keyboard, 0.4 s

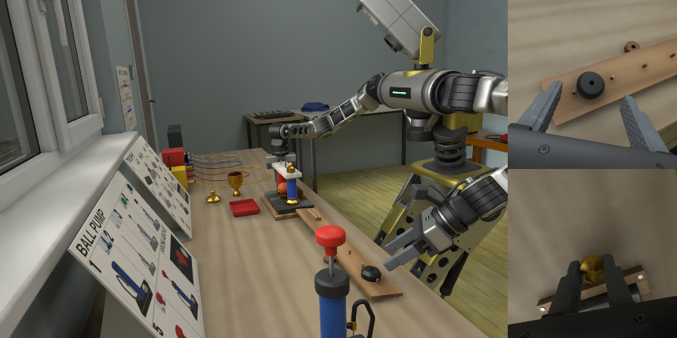R 75 431 1384, 0 100 0, 100 0 3, 25. L 256 394 713, -71 65 27, 37 2 93, 68. Base. Camera 463, -2 25 97, 100 8 0

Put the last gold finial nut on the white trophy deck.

R> r30 x25
